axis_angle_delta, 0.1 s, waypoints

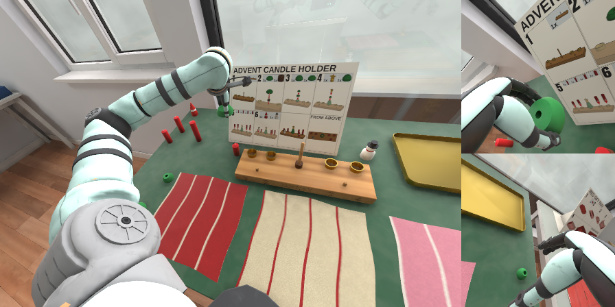R 610 -400 162, 0 0 -100, 97 -26 0, 81, tips 13 -10 103, 18 89 104, 3 90 105. L 532 460 187, 0 1 -100, -59 -81 -1, 53, tips 12 -7 105, 18 -73 105, 3 -73 105. Base. Head 42 36. Camera 184 59 510, 44 54 -72, 65 -74 -16

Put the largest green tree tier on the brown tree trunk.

right position: 0.0 0.0 0.0; rotation: 0.49 0.06 0.87 0.7; thumb: 0.0 0.0 0.0; index: 0.0 0.0 0.0
left position: 0.0 -4.2 0.0; rotation: -0.04 0.05 -1.00 8.5; gripper: 3.9; thumb: 0.1 -1.4 -0.1; index: 0.0 0.9 0.0; middle: 0.0 0.5 -0.1
base: 0.0 0.0 0.0
